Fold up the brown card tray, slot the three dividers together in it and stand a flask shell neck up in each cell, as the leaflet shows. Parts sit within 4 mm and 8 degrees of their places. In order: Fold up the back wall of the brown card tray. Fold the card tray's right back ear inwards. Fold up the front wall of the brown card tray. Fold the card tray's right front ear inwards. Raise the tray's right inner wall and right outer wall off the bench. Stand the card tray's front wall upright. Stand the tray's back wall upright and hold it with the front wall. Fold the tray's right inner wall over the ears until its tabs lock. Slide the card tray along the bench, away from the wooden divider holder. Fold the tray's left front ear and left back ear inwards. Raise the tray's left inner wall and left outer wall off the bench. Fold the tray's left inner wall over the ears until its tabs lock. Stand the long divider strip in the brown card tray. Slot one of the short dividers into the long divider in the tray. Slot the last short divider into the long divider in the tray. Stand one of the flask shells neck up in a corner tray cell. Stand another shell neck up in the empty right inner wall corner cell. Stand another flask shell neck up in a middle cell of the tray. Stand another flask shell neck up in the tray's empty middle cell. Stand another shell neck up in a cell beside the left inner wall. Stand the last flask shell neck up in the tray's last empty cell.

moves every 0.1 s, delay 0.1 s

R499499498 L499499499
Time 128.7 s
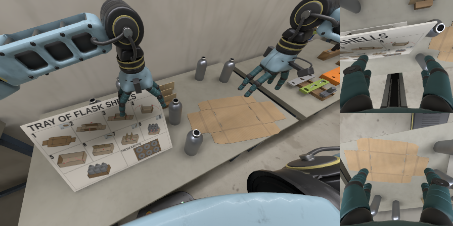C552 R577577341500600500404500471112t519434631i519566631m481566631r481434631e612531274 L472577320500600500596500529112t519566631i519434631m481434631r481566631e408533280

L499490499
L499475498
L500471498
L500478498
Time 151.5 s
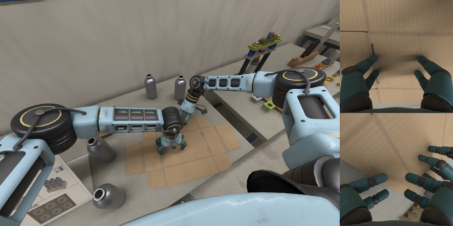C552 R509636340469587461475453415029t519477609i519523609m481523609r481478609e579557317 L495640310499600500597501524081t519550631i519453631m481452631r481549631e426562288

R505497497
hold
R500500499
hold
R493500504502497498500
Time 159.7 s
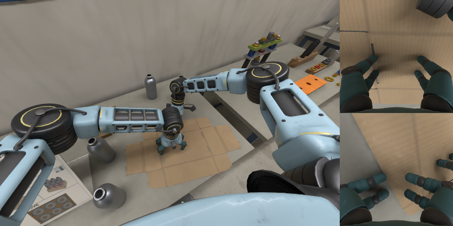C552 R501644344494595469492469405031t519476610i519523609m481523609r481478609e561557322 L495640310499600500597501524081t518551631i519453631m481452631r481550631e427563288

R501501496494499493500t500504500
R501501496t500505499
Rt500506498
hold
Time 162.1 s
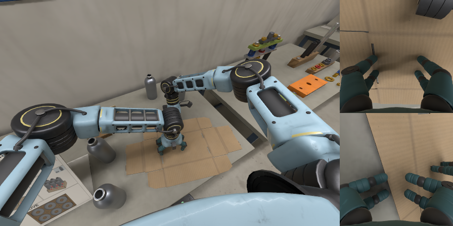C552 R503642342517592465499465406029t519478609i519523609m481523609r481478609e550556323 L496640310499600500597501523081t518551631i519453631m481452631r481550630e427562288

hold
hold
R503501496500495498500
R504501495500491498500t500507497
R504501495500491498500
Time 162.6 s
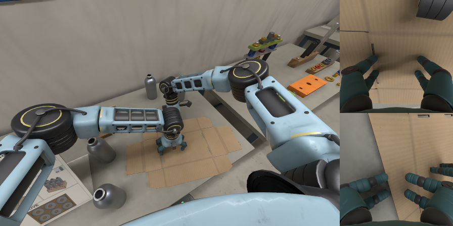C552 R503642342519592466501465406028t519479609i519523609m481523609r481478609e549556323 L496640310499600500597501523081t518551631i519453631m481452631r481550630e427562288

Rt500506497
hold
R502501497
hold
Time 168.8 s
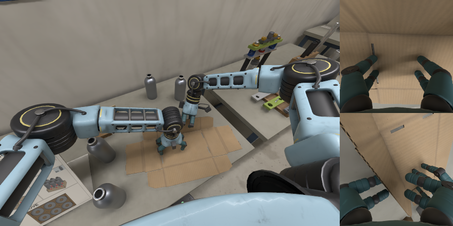C552 R514633334485592464490462408029t519478608i519523609m481523609r481478609e580551316 L495640310499600500597501523081t518551631i519453631m481452631r481550630e426562288

R509497479508478493500
R508499478509481495500
R508502476512485497500t500503499
R511503482512490502500
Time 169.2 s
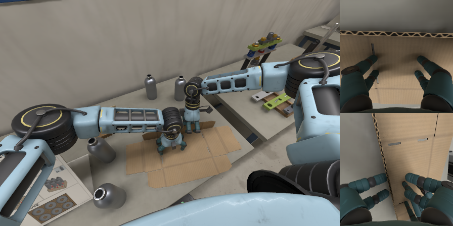C552 R518632327502596472512472405029t519478608i519523609m481523609r481478609e580547316 L495641310499600500597501523081t518551631i519453631m481452631r481550630e426563288

R517502496508495507500
R522501512504498510500t500502500
R526501521500500512500t500501500
R534503526499500514500e538515470
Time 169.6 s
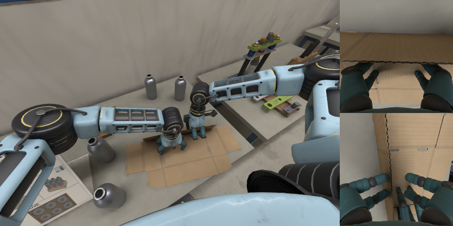C552 R523632325499599483521483404027t519479608i519523609m481523609r481477609e588546312 L495641311499600500597501523081t518551631i519453631m481452631r481550630e427563288

R547506526500501517500
R554510519500504516500t500500501
R551511507500510510500
R543512495499515504500t500499500
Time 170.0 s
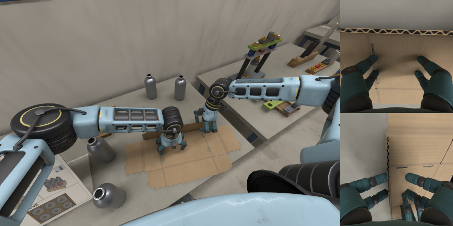C552 R535633333482597482523487404028t519479609i519523609m481523609r481477609e601550300 L495640311499600500597501523081t518551631i519453631m481452631r481550630e426562288

R536512488498519500500
R525508482497522499500t500499500r500502499
R507501475497526499500
R487492474495522502500
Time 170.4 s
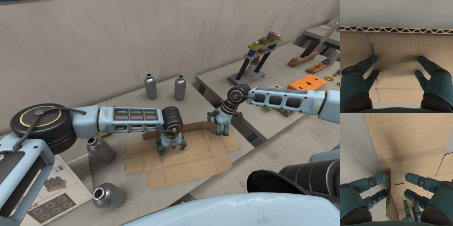C552 R548636330476596485505486401029t519478609i519523609m481523609r481476610e609554288 L495640311499600500597501523081t518551631i519453631m481452631r481550630e426562288

R471484478493512506500r500503498
R461484490499506508500
R454489503513508505500r500503498
R451498514525517502500r500503499
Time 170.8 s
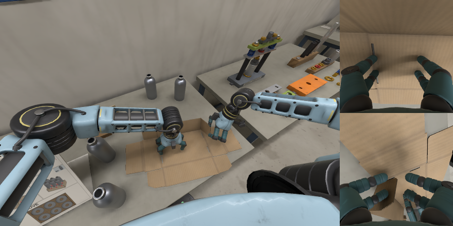C552 R542633323469594485488481403029t519478609i519523609m481523609r481477609e611554284 L495640311499600500597501523081t518551631i519453631m481452631r481550630e426562288

R451507521530525502500
R457510522525522498500
R468511522513510488500
R480509518504501482500r500500501
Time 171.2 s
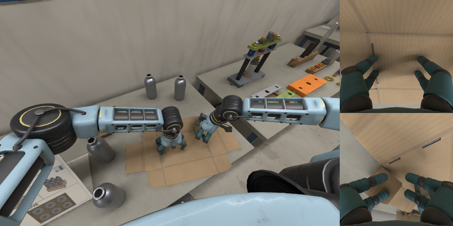C552 R527634329469594518467507406029t519478609i519523609m481523609r481479608e608554291 L495640311499600500597501523081t518551631i519453631m481452631r481550630e426562288

Rr500499501
R504497501497494494500
R522483488494487504500r500498501
R535475484492481507500r500498501
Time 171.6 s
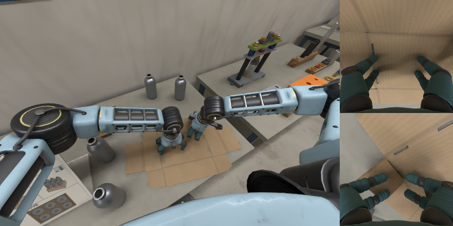C552 R523636333484596521468515406029t519478609i519523609m481523609r481480608e600553302 L495640311499600500597501523081t518551631i519453631m481452631r481550630e426562288

R540476489492478505500r500498501
R539481497493478501500
R538484504494478498500
R538484507493477495500
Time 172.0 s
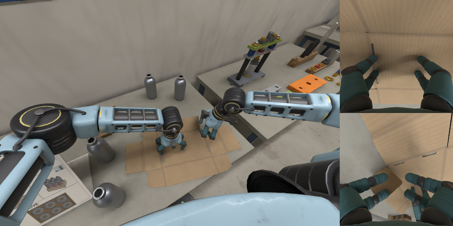C552 R535628329476597509489506401029t519478609i519523609m481523609r481478609e610553287 L495640311499600500597501523081t518551631i519453631m481452631r481550630e426562288

R538479510492474492500
R531480509492477492500
R519486507494484494500
hold
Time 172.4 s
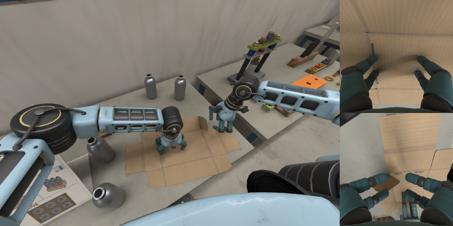C552 R547622331481598496515498401029t519478609i519523609m481523609r481477609e612553283 L495640311499600500597501523081t518551631i519453631m481452631r481550630e426562288

hold
hold
R499500501
hold
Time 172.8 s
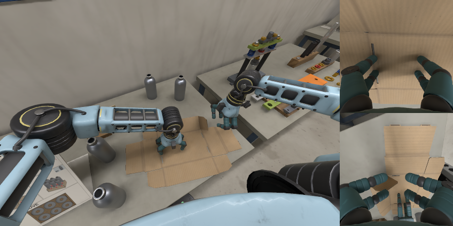C552 R549620331484598491522495403029t519478609i519523609m481523609r481477609e612553284 L495640311499600500597501523081t518551631i519453631m481452631r481550630e426562288

hold
R499501502
R499502503
hold
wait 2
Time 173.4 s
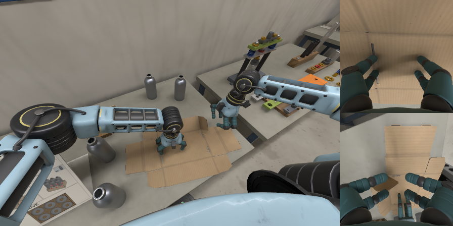C552 R549621332484598491522495403029t519478609i519523609m481523609r481477609e611553285 L495640311499600500597501523081t518551631i519453631m481452631r481550630e426562288

hold
L496514501
L494514501 B499499498
L491514502 B497497497
L488514503499497501500 B496496495
L486514504 B495495494
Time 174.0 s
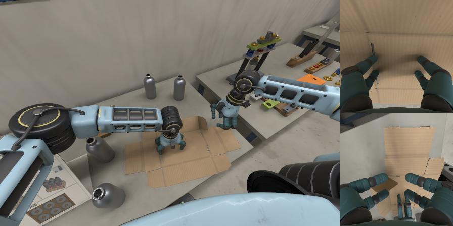C552 R549621332485598491522495403029t519478609i519523609m481523609r481477609e611553285 L494640311499600500597501524081t518550631i519453631m481452631r481550630e425562288

L483514505499496501500 B494494492
L480514505 B492493491
L478514506499496502500 B491492490
L475514506499496502500 B491491488
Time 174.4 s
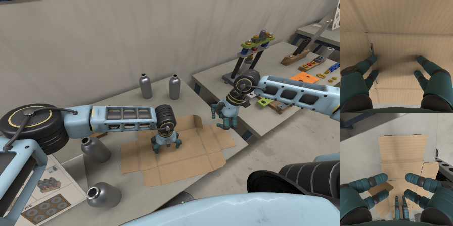C552 R549621332485598491522495403029t519478609i519523609m481523609r481477609e611553285 L489640313500600500597500526081t518549631i519452631m481451631r481549631e421562287

L473514506499495502500 B490490487
L472514506499495502500 B489489487
L470514506499495502500 B488488486
L469514506499495502500 B488488485
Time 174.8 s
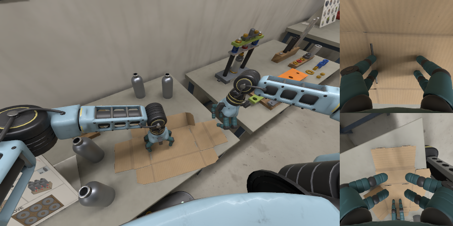C552 R549621332485598491522495403029t519478609i519523609m481523609r481477609e611553285 L481640315500600501596500529082t518549631i519451631m481450631r481548631e415561286

L468514506499495502500e484499494 B488488485
L468514505499495502500 B488488485
L467514505498495502500 B487488484
L467514505498495502500 B487488484
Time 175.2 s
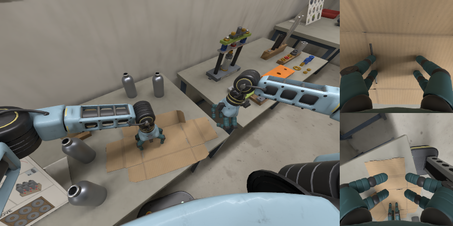C552 R549621332484598491522495403029t519478609i519523609m481523609r481477609e610553286 L471640318500600501594500533082t518548631i519450631m481449631r481547631e407559283

L467514504498495502500 B488488485
L468514503499495502500 B488488486
L469514503499495502500 B488489486
L470513503499495502500 B489489486
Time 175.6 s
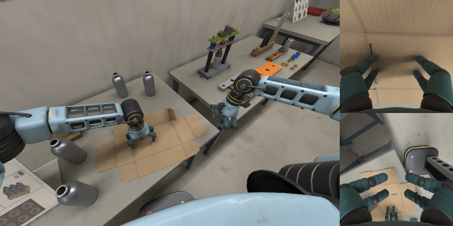C552 R549621332484598491522495403029t519478609i519523609m481523609r481477609e610553285 L460640319500600501593500537082t518548631i519450631m481449631r481547631e401558280

L472514502498496502500 B490490487
L474514502498496502500 B491491488
R499500501 L476513501498496502500 B491492490
L478513501499496502500 B492492491
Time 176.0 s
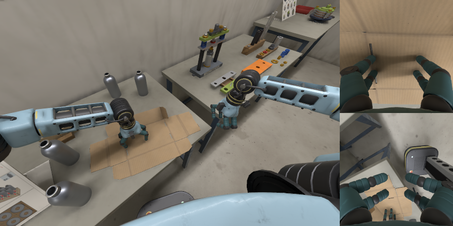C552 R549621332484598492522495402029t519478609i519523609m481523609r481477609e611553285 L451640321500600501591500541082t518548631i519450631m481449631r481547631e395558277

L480513500 B493493492
L483514500499497502500 B495495493
L487514500 B496496495
L489514499 B497497497
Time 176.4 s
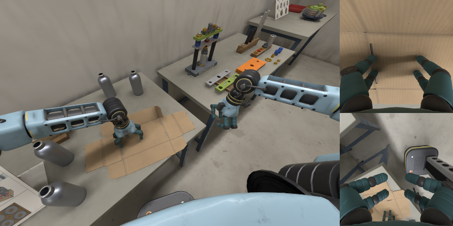C552 R549621332484598491522495402029t519478609i519523609m481523609r481477609e611553285 L446640321499600501590500543082t518549631i519450631m481449631r481547630e392557274

B498498498
L495513499498498501500
hold
hold
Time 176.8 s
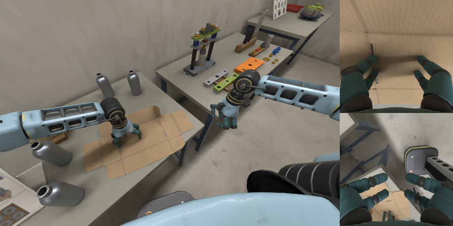C552 R549621332484598491522495403029t519478609i519523609m481523609r481477609e611553285 L444640321499600500590501543082t518550631i519452631m481451631r481548630e392557273

hold
L499506501500500500500
L499511501
L499513501
hold
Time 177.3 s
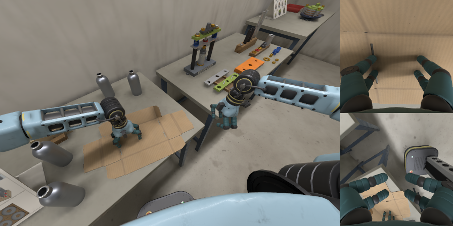C552 R549621332484598491522495403029t519478609i519523609m481523609r481477609e611553284 L444640321500600500590500543083t518550631i519451631m481450631r481548631e392557273

L497514502
L495514505
L491514509
L488514514
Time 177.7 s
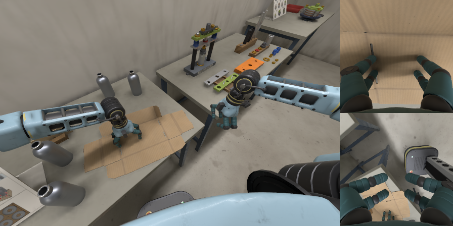C552 R549621332484598492522495402029t519478609i519523609m481523609r481477609e611553285 L444640322500600500590500543083t518550631i519451631m481450631r481548631e392558274

L486514516
L487513514
L490513510t501495501i500505501m500505501r500494501
hold
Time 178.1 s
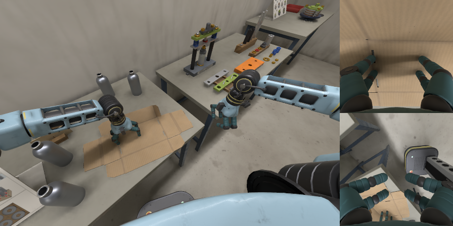C552 R549621332484598492522495402029t519478609i519523609m481523609r481477609e611553285 L441640326500600500590499543087t518553630i519450631m481449631r481553630e392558274

L495512502
L496511501
L497511500
hold
